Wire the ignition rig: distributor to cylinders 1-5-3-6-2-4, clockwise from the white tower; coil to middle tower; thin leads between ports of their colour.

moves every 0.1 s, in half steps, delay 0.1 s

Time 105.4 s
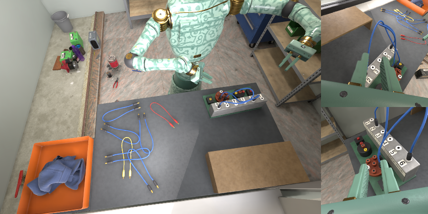C563 R561694391583554486484499401023e445675417 L640665384434549442434500575022e681658486

R500486500
L500496502
hold
R500500502
B501499498
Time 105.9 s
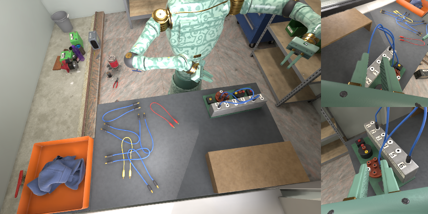C563 R562691391583554486484499401023e446673417 L640663384434549442434500575022e681657485

B503493489
B506484475
B508475461
B511467449
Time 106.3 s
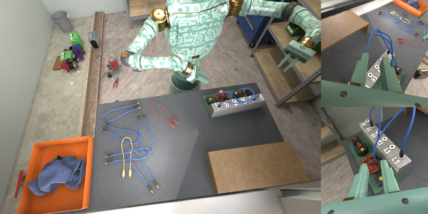C563 R548691387582554480477499403023e434673420 L626663374430548447440500580022e673657472

B513461439
B514457432
B515454429
B515454429
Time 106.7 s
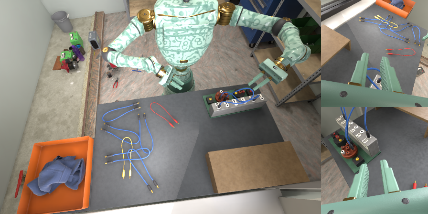C563 R512691379577554466460499408023e410673430 L587663353422549460454500589022e654657446

B514456432
B513460438
B511466447
B509473458
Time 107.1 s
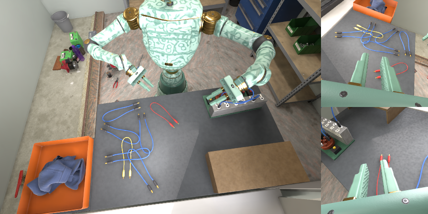C563 R469692379569553452443500418023e379673450 L537663338416549477473500596022e621657415

B506482471
B503492486
hold
hold
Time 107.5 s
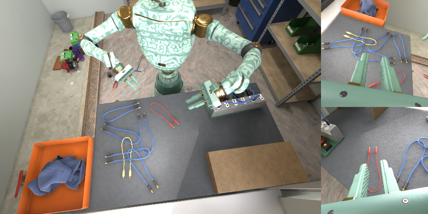C563 R454692381566553447437500422023e367673461 L518663336415549483480500598022e605657403

L502500500
hold
hold
hold
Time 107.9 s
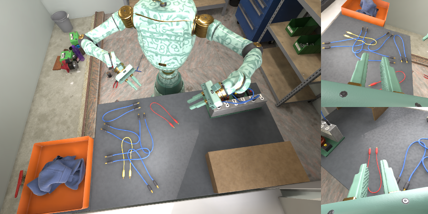C563 R455692381566553447437500422023e367673460 L519663335414549483480500598022e605657403

hold
hold
hold
L500500502
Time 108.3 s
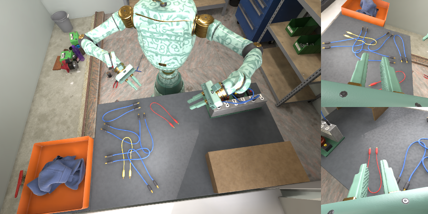C563 R455691381566554447437500422023e367673460 L520663335414549483480500598022e605657403

R500508500e500518498 L500508500e498516498
R500522500e501538496 L500522500e497534493
R500534500e501552496 L498536498e499548494
R500544498e501558496 L498544498e499554494
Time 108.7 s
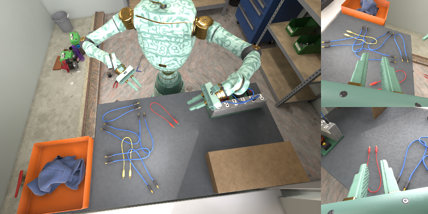C563 R455695381565554447437500422023e367677460 L520666335414549483480500598022e605660403

R502552500e501562496 L500552500e501558494
R502546500500500500500e499558496 L502548502e503554494
R500540500e499552494 L500540502502500500500e501548494
R500538500e497548493 L500538500e501544494
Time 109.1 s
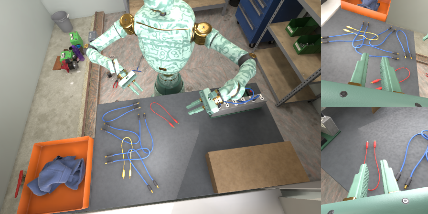C563 R455706381565554447437500422023e367690459 L520677335414549483480500598022e605673402

R500540502e497550493 L500540500e501548494
R500540502e497550493 L500540500e501548494
R500538500e497548491 L500536502e501546494
R500538500e497550491 L500538502e503546494
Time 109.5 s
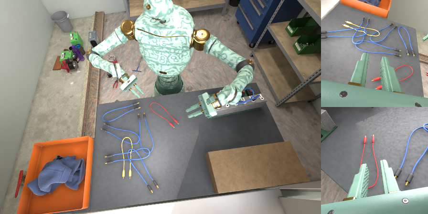C563 R455715381565554447437500422023e367701458 L519687335414549483480499598022e606683400

R502538502e497550491 L500540502e503548494
R502538502e497550491 L500538500e501548494
R500538500e497550491 L500536502e501546494
R500538500e497550491 L500534502e503546494
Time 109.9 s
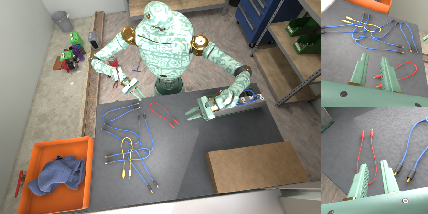C563 R455724381565554447437500422023e366712456 L519695335414549483480499598022e606694399

R502534502e497550491 L500534502e503546494
R501528504e498548489 L501528504e501544492
R500518502e498540487 L501516504498500500500e501538492
R502504502e501522492 L499504504e499520496
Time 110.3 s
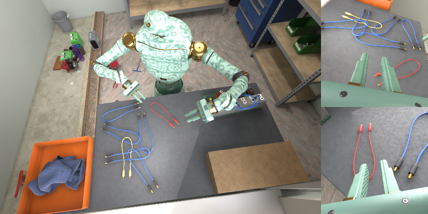C563 R455731381565554447437500422023e365723454 L520702335415549483480499598022e607704398

hold
hold
hold
hold
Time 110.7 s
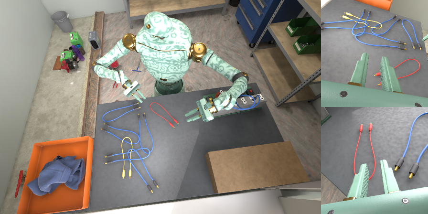C563 R455731381566554447437500422023e366726453 L520702336415549482480500598022e607706397

hold
L502498502
R500500500500500500514 L502498502500500500509
R497500495503506505500 L497500506501492496500
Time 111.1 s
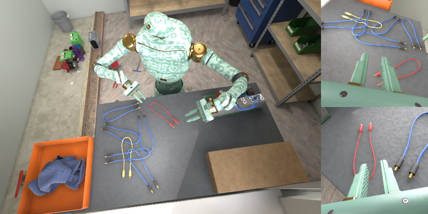C563 R455731381566554447437500422024e366726453 L520702336415549482480500598022e607706397

R493500493507512507500 L492500511504480489500
R490500488510518510500 L489500518507468483500
R485500483514524515500 L484500524508462477500
R483500479515526517500 L482500523513456474500
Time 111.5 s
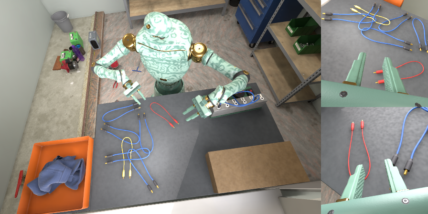C563 R454731379556561444429500429037e366724450 L518703338424558470462499593031e608704398

R483502479520528516500 L481500525517452474500
R485502479522530516500 L479500525519452475500
R485500479522528516500 L477502526523452475500
R487502480524528514500 L475504526526452476500
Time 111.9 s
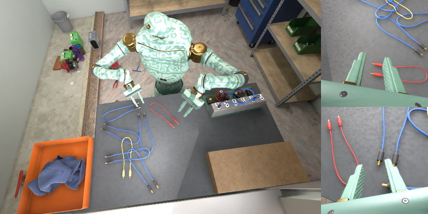C563 R450732374536575444416500446037e370717439 L513703344451575456432499573031e602697391

R487504480526528515500 L473504526528454477500
R487504480528526513500 L473504526532456477500
R489504482531524511500 L473504526534456480500
R489506482532524512500 L471506527537458484500
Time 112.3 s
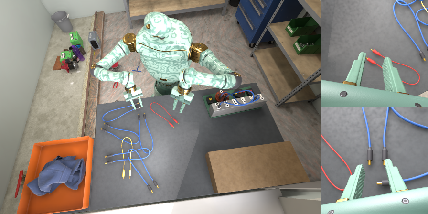C563 R447733369517588456406500465037e377707429 L508704349480591463411499545031e586686381

R491508482532524512500 L471508525541460487500
R493510483535522510500 L469512525542464489500
R493512484537520508500 L467512525544466491500
R492514486539518507500 L468516523548468494500
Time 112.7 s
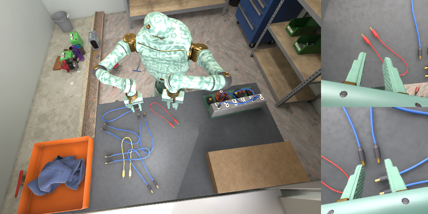C563 R445735365504598480402500481037e386699420 L501706355498599489401499516031e570678376

R494516487542518505500 L468520521551472497500
R494524487544514504500 L468524519553478499500
R494528489544510504500 L471528517552482503500
R495530493538508503500 L475532516546488504500
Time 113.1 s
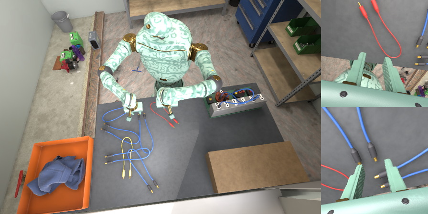C563 R444740362499599513400500493037e398694413 L494711359499596529400500496031e557680373

R499530496530506503500 L482534511538494503500
R498530498520502501500 L488532508526498502500e485522495
R498528500510500500500 L495528505514498502500e498518498
R500518502 L499516504
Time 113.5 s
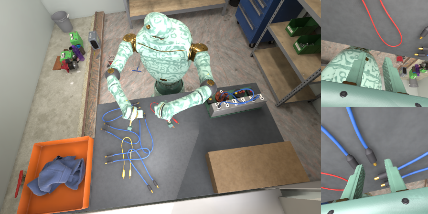C563 R444747361499594533400500496037e411694408 L490718361496585552400500491031e551687372

L500504502
hold
R498498500
R500500500500502500497
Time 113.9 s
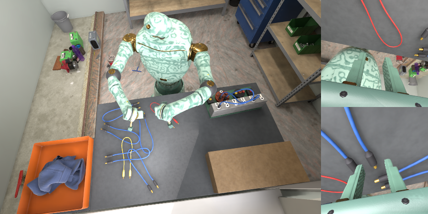C563 R444748361499594534400500496037e412696407 L490720361495585553400500491031e552688372

R502502498500508500500
R504506499500514502500
R502510498500512502500
R502510500500510500500
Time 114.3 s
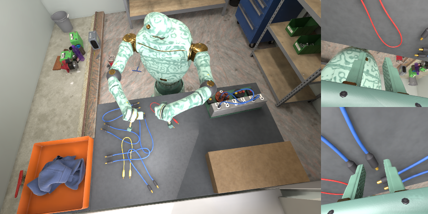C563 R444749360501594534400499503034e412697407 L490720361495585553400500491031e552688371

R502508500
R502508500500504500500
R502510500
R500510502500502500500
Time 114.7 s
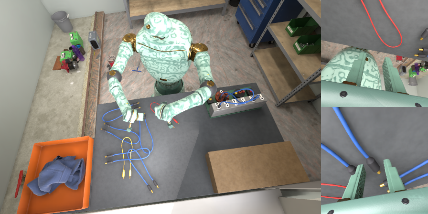C563 R445752360502594534400500508034e412699407 L490720361495585553400500491031e552688371

R500510502
R500508502
R500508500
R500510500
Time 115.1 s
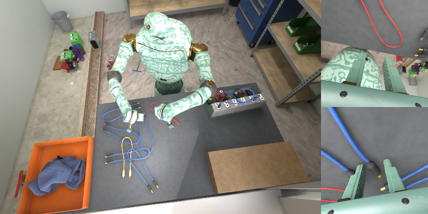C563 R444754360502594534400500508034e412700407 L490720361495585553400500491031e552688371

R500510502
R500498502
hold
hold
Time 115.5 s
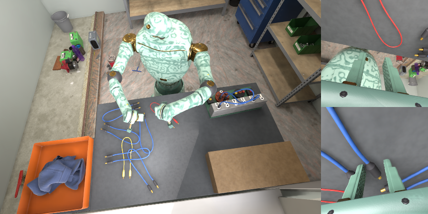C563 R444754360503594534400500508034e412701407 L490720361495585553400500491031e552688372

hold
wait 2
R502500500500500500467
hold
hold
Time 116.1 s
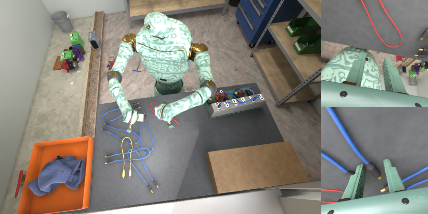C563 R444754360502594534400500508034e412700407 L490720361495585553400500491031e552688371

hold
R498494502
R490478500500498500500
R480460501500492500500 L498498502
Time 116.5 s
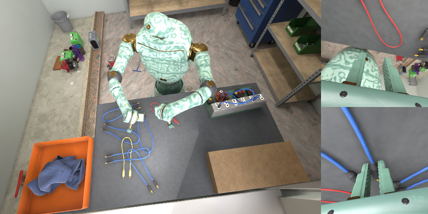C563 R444754360503594534400500508015e412700407 L490720361495585553400500491031e552688371

R458446499500484500500 L485498504500496500500
R434440497500478500500 L467502504500492500500
R416444496500472500500 L440510504500488500500
R404450493500466500500 L418518504500484500500
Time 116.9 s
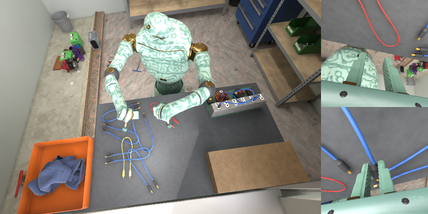C563 R435743359499594534400500497015e409692408 L486720361494585553401500488031e549689371

R398460492502464500500 L406534506498482500500
R402472493502466500500 L406548506498482500500
R423484497500472500500 L414564503500482500500
R450494497500480502500 L428574504500484502500
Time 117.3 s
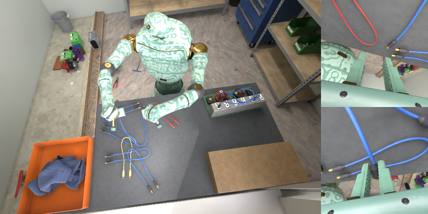C563 R414735357491594533404501472015e406684411 L467727362488585552403501476031e534695372

R476498500 L449574503498490502500
L471566503498494500500
R500498500498500500500 L486550502
L494534501498498502500
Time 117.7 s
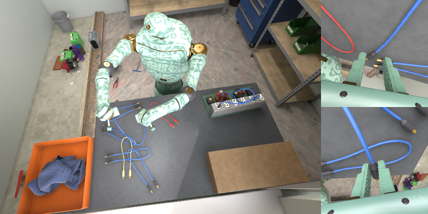C563 R407734357487594532407500463015e404683411 L455742363483585550405501468031e525704375

L498516500
L502504500
R502498502
hold
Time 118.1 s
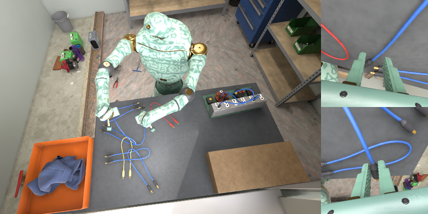C563 R407734357487594532407500463015e404683412 L454747363482585550406500467031e524707375

L499498504
L497498516500502500500
L493498529502506500500
L491498543502510500500
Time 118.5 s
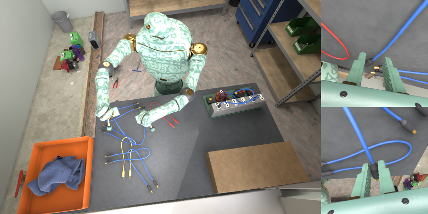C563 R407734357487594532407500463015e404683412 L454747364483585550405500467031e525708375

L489498551500512500500e497516504
L489498549500510500500e495516503
L491496543500510500500e495510503
L492498533502508500500
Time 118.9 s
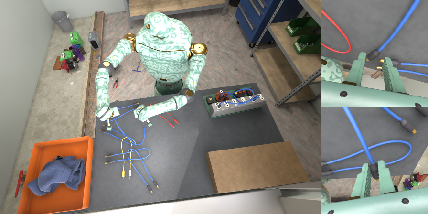C563 R407734357487594532407500463015e404683412 L452747374487585551403500475031e525711376

L496498522502504500500
L498498512500502500500
hold
hold
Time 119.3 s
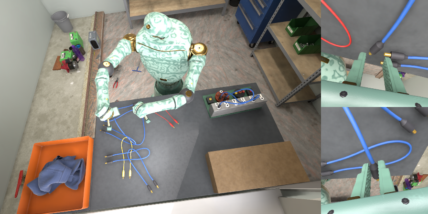C563 R407734357487594532407500463015e404683412 L451747379489585552402500479031e524712376

L502500500
L504502501500502500500
L506504501500504500500
L506504499500504500500
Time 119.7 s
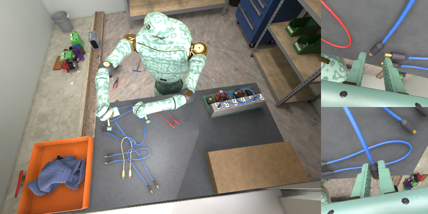C563 R407734357487594532407500463015e404683412 L451747379489585552402500480031e524712376

L504506501
L502508500
L502510500
L502510500
